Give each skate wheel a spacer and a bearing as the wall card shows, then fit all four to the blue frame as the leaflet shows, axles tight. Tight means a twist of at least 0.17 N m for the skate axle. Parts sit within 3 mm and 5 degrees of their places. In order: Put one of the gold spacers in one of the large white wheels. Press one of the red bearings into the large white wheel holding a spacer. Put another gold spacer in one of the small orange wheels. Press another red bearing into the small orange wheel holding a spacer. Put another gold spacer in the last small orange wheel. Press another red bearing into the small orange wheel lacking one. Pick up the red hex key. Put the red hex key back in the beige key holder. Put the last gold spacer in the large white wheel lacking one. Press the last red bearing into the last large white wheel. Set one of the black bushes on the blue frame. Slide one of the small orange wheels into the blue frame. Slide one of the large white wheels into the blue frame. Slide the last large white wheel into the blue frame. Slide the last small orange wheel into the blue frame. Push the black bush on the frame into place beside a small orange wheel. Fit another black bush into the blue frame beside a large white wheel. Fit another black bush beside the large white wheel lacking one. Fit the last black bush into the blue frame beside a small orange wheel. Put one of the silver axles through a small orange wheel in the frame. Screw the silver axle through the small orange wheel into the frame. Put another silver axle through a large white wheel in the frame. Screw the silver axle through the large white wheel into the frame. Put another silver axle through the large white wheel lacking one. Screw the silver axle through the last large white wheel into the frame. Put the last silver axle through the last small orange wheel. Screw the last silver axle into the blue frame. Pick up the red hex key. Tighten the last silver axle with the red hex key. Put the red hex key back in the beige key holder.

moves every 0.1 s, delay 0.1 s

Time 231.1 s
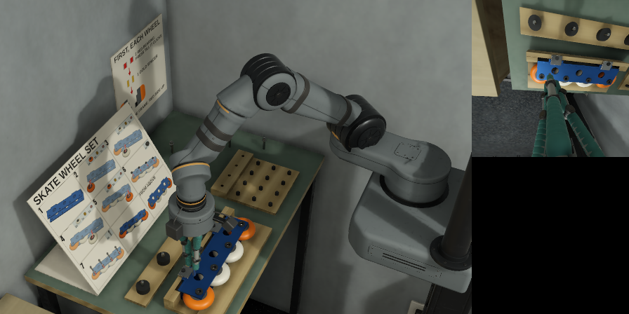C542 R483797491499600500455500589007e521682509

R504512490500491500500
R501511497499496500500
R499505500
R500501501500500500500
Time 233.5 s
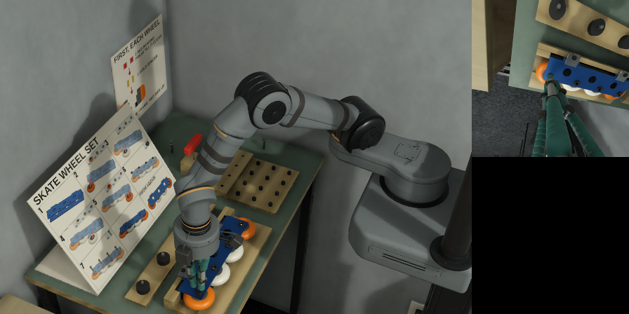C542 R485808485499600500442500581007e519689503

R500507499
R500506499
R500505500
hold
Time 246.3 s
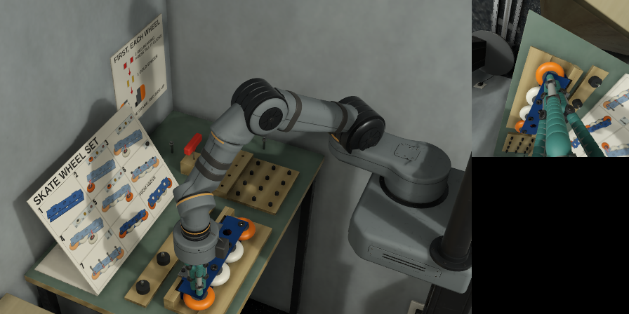C542 R485811485500600500418500442007e517692502

R500500499500555500500
R500500499500555501500
R500500499500555501500e503500502
R500500499500555500500
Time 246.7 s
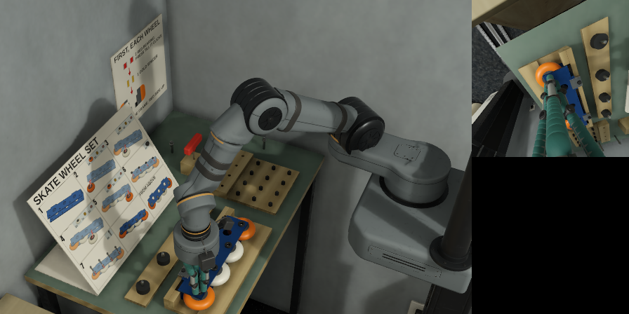C542 R485811485499600501402499521007e517691502

R500500499500556500500
R500500499500556500500
R500500499500555501500
R500500499500555501500
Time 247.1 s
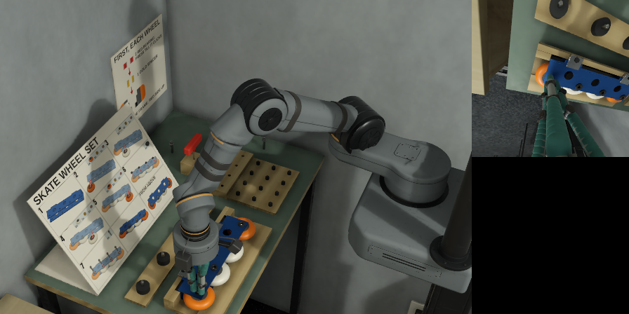C542 R485812485500600501450499587007e517692502

R500500499500555500500
R500500499500556500500
R500500499500556501500
R500500499500555501500
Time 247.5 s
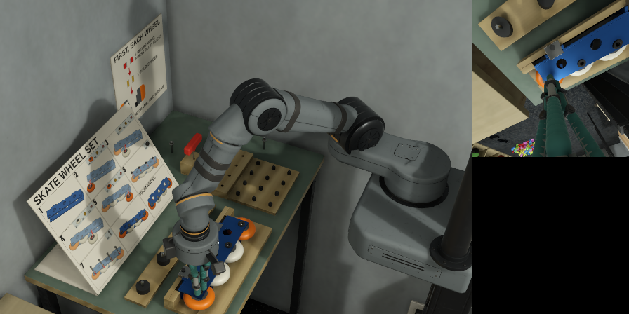C542 R485812485500600501531499595007e517692502

R500500499500555500500
R500500499500555500500
R500500499500555501500
R500500499500555501500
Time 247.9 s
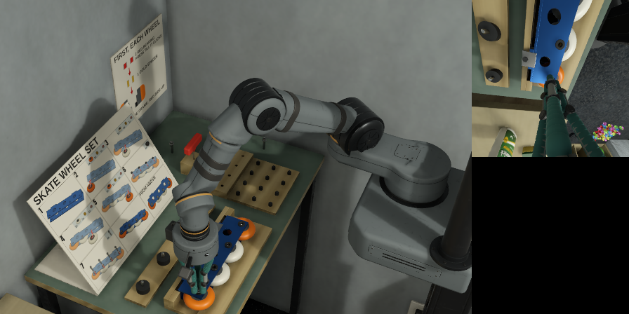C542 R485812485501600500591499542007e516691502

R500500499500556500500
R500500499500555500500e501500501
R500500499500555500500
R500500499500555500500
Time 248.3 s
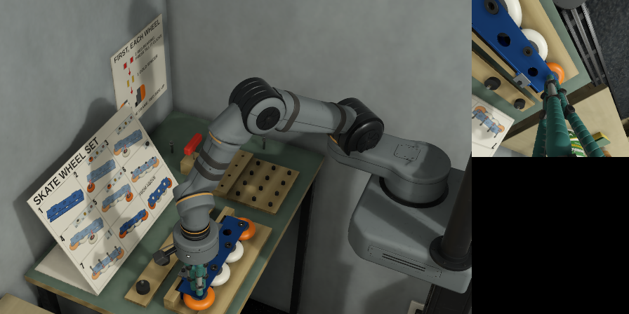C542 R485812485500600500596500471007e516691502

R500500499500552500500
R500500499500533500500
hold
hold
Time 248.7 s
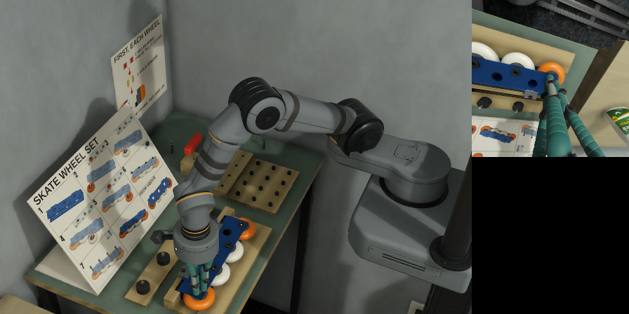C542 R485812485500600499554499416007e516691502

hold
R500500499500499500510
R500500499500495500500
R500500499500476500500
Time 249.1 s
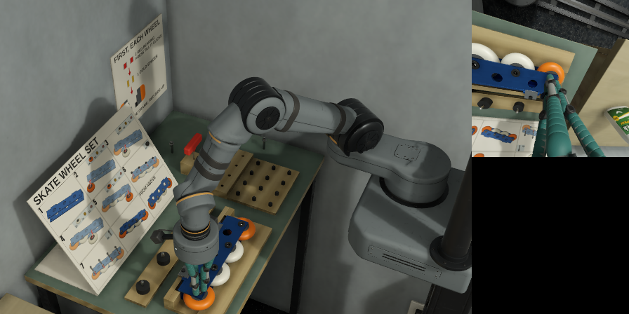C542 R485812485500600499554500416011e516691502

R500501500500457500500
R500500501500447500500
R500500500500445500500
R500500500500445500500
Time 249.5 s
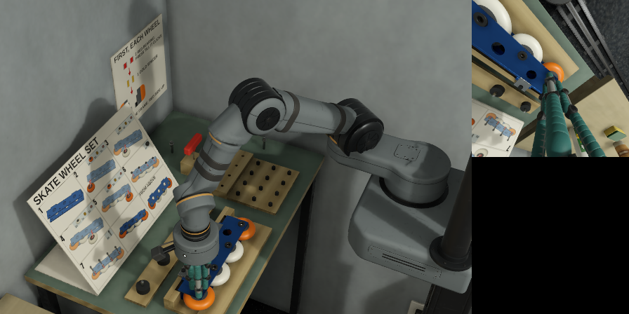C542 R485812485500600500594500465017e516691501

R500500500500446499500
R499500500499445499500
R500500500499445500500
R500500501500445500500
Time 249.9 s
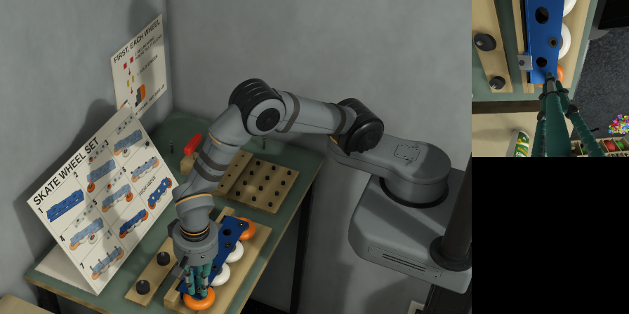C542 R484812485500600500589500545017e516691501

R500500501500445500500
R500500500500445499500
R500500500500445499500e503502503
R500500500499445500500
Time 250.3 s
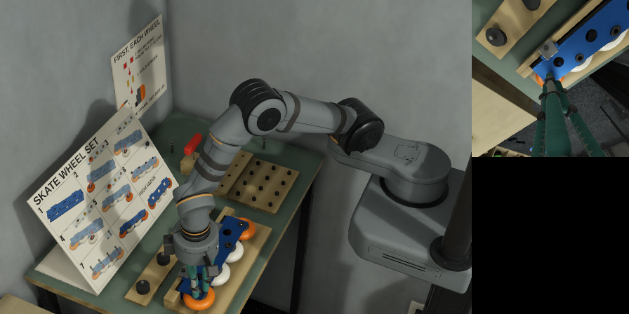C542 R485812485500600501527499596017e516691501

R500500500499445500500
R501500500500445499500
R500500499500445499500
R499500500500445500500
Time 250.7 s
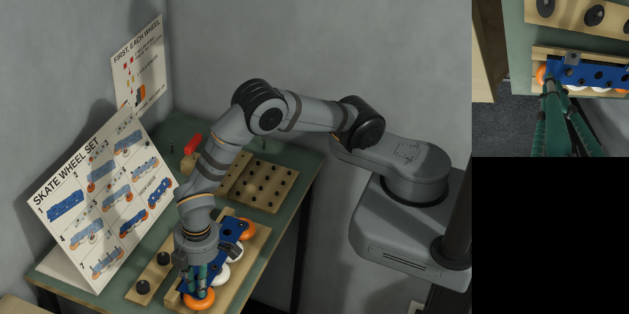C542 R485812485500600501448500585017e517692502

R500500501499445500500
R501500501500445500500
R500500500500445500500
R500500499500445499500
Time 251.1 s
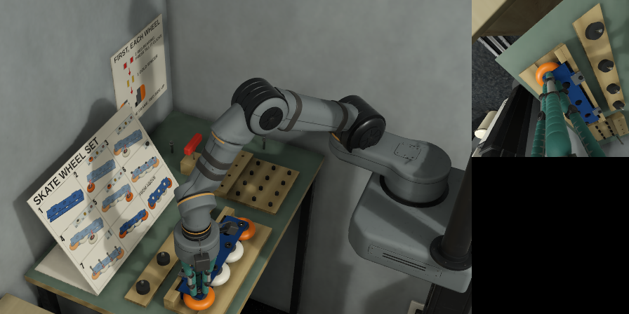C542 R485812485499600500402499519017e517692503

R499500500500446499500
R500500500500446500500
R500500500500445500500
R500500500500445500500
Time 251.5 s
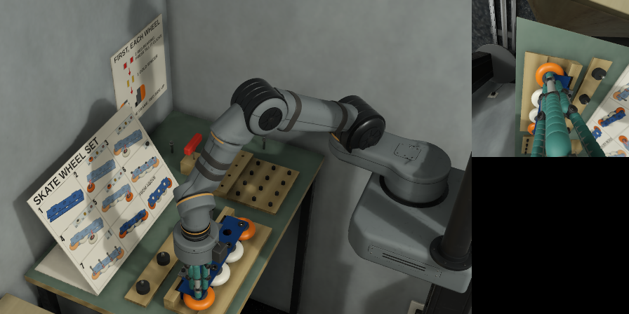C542 R485812485500600500419500441017e517692503

R500500500500445500500
R500500500500445500500
R500500500500448499496
R500500500500466499500
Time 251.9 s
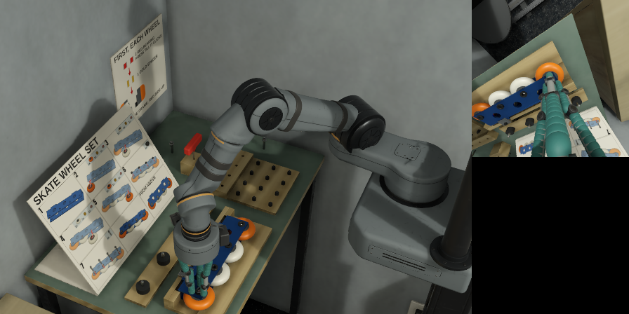C542 R485811485500600500488500401017e517692503

R500501500500489500483
R500500500500519500500
R500500499500543500500e502502502
R500500499500554501500
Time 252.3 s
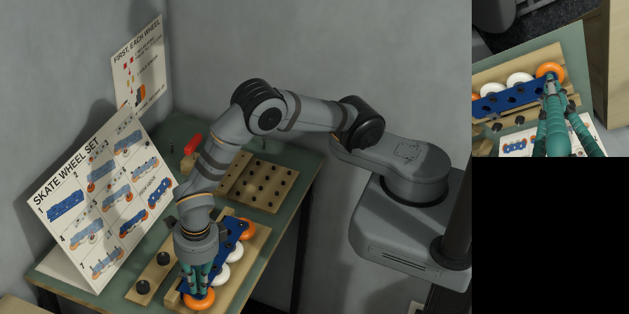C542 R485812485500600500487500401010e517692503

R500500499500556501500
R500500499500556500500
R500500499500555500500
R500500499500555500500
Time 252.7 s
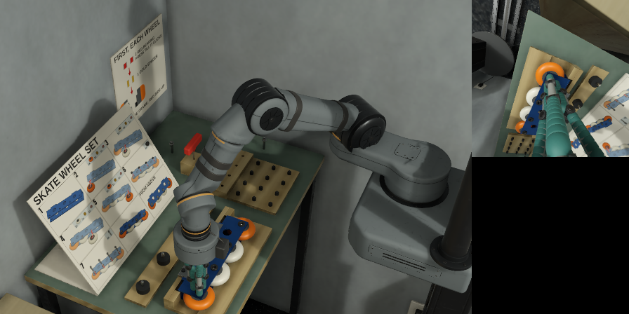C542 R485812485500600500418500443008e517692503

R500500499500555500500
R500500499500555500500
R500500499500555501500
R500500499500555501500
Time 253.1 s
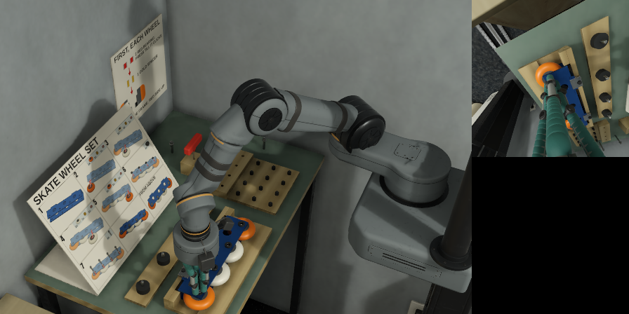C542 R485812485500600501402500522007e517692502

R500500499500555500500
R500500499499555500500
R500500499500556501500
R500500499500556501500
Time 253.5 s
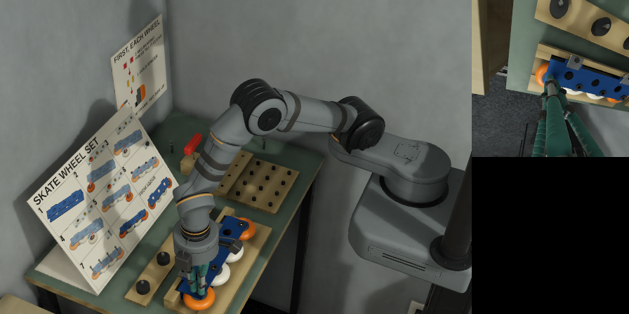C542 R485812485500600500450500587007e517692502

R500500499500555500500
R500500499500555500500
R500500499500556500500
R500500499500555501500e502501502
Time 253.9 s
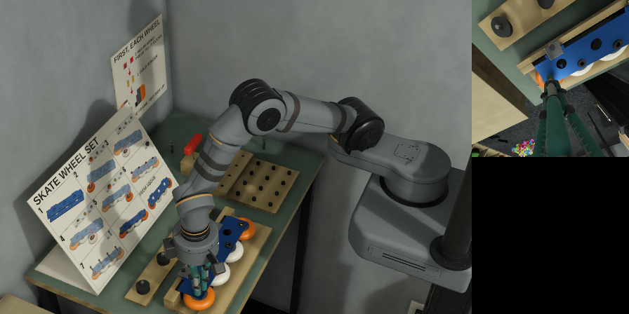C542 R485812485501600501531499595007e516691502

R500500499500555501500
R500500499500555501500
R500500499500556500500
R500500499500556500500
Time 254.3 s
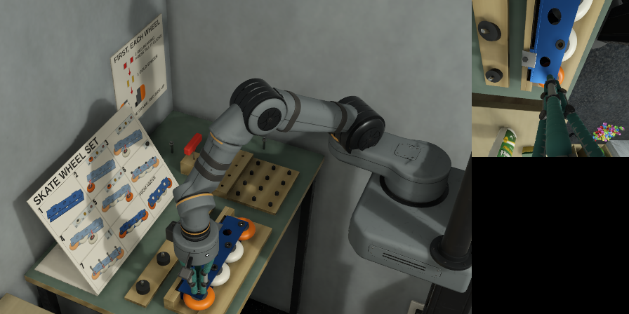C542 R485812485500600500591500542007e516692502

R500500499500555500500
R500500499500555500500
R500500499500555500500
R500500499501555500500
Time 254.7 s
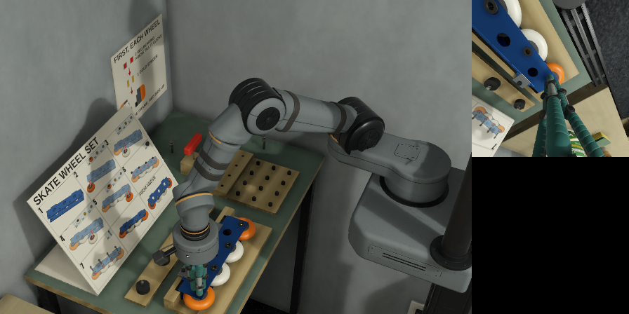C542 R485812485500600500592499460007e516691502

R500500499501551500500
R500500499500532500500
R500500499500512500500
hold
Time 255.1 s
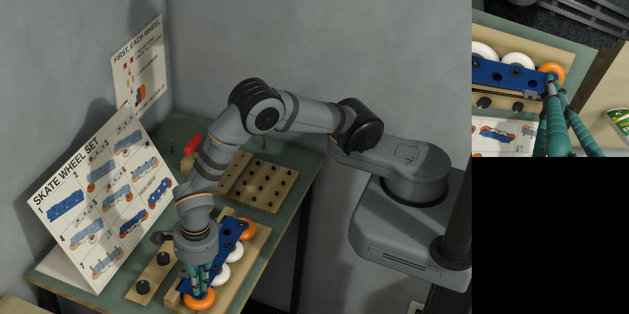C542 R485812485500600500554500416007e516691502

hold
R500500499500499500510
R500500499500494500500
R500500499500476500500
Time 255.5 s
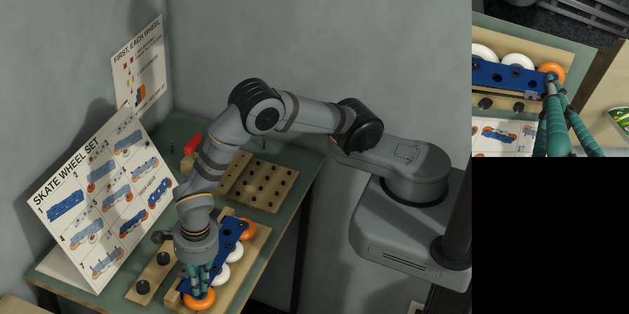C542 R485812485500600500554500416012e516691501

R499501500499458500500
R500500501499449500500
R500500501500446500500
R500500500500446500500
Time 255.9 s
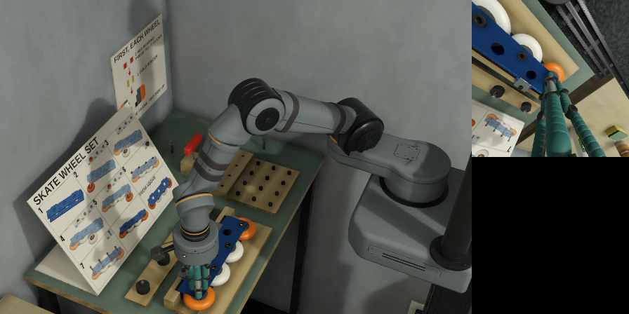C542 R485812485500600500593500463017e516691501

R500500499499446500500
R500500500499446500500
R500500501500446500500
R500500501500446500500e502502502
